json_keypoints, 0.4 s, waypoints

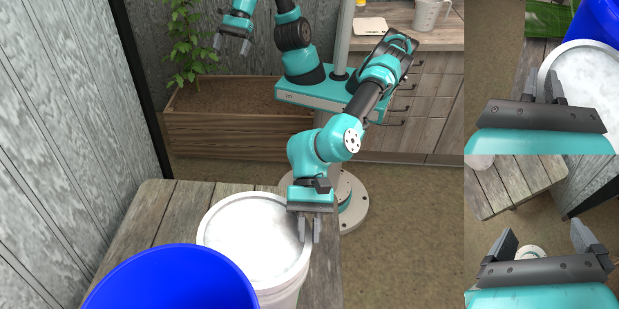R 456 -255 389, 66 -3 -75, 5 -100 8, 94. L 971 235 282, 77 32 -56, 38 -92 0, 18. Camera 1383 356 898, -61 -43 -67, -51 86 -9
{"right": {"points": [376.4, -251.2, 478.6, 453.0, -198.0, 383.9, 458.7, -311.5, 393.5]}, "left": {"points": [879.2, 196.5, 349.7, 978.2, 217.2, 282.5, 963.8, 251.9, 282.5]}}

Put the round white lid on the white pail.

{"right": {"points": [376.4, -251.3, 478.6, 452.9, -198.2, 383.9, 458.6, -311.6, 393.5]}, "left": {"points": [888.8, 195.9, 350.5, 984.6, 225.0, 283.5, 976.8, 243.4, 283.5]}}
